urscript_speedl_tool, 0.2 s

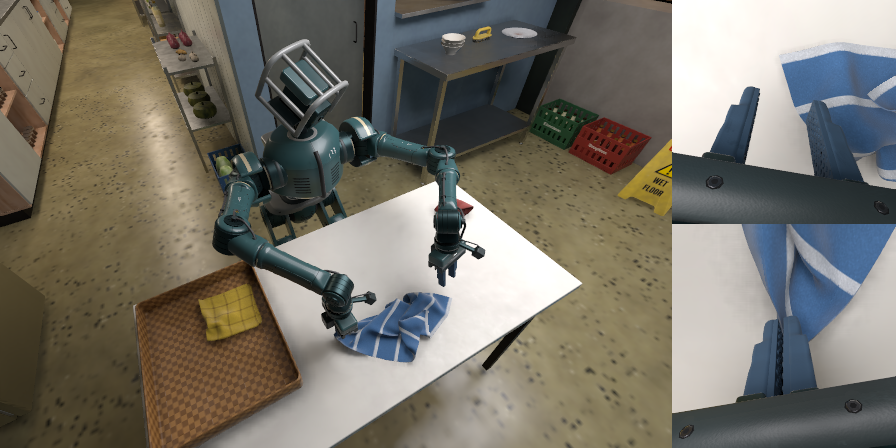R -21 855 401, -1 100 0, 49 0 -87, 2. L 302 814 541, 16 97 -18, -76 0 -65, 38. Base. Camera 1700, -3 72 69, 100 4 0

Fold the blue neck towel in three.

speedl(in_tool([0.000, 0.000, 0.000, 0.00, 0.00, 0.00]), a=5) # right
rq_move(255) # right
speedl(in_tool([0.006, 0.009, 0.017, -0.07, 0.00, 0.29]), a=5) # left
rq_move(168) # left
set_base([0.000, 0.000, 0.00])
